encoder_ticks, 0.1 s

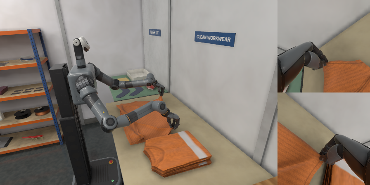R joints 21 40 -21 92 30 -61 25, 650 -310 74, 3 0 -100, 100 3 3, 0, tips 17 35 124, 24 50 125, 6 51 126, -13 47 121. L joints 41 21 -26 71 14 -68 38, 736 201 105, 2 0 -100, -99 -14 -2, 0, tips 14 -45 123, 24 -51 125, 6 -51 126, -13 -47 121. Torso joints 687. Base. Camera 226 -1308 791, 17 91 -38, 98 -21 -6
2284,2509,1804,3098,2385,1352,2333,0,17,35,124,24,50,125,6,51,126,-13,47,121,2510,2291,1757,2854,2202,1276,2476,0,14,-45,123,24,-51,125,6,-51,126,-13,-47,121,687,0,0,2048

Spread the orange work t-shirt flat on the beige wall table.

2263,2519,1816,3135,2380,1347,2341,0,23,76,102,22,26,112,6,36,118,-12,47,121,2478,2308,1764,2940,2194,1232,2485,0,23,-80,102,22,-27,113,6,-36,117,-12,-48,121,687,0,0,2048
